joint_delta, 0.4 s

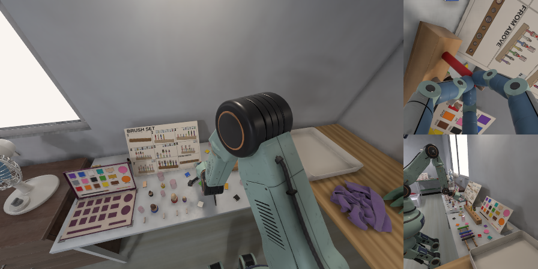R joints -17 32 134 20 -48 -4, 502 104 93, 81 0 -59, 59 -3 81, 2, tips 0 -4 144, 11 4 146, -10 4 146. Torso joints 255. Base. Camera 56 193 730, 73 -15 -67, -20 -98 0

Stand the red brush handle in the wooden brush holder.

R501523494494484508498t500503498i490497495m510496495
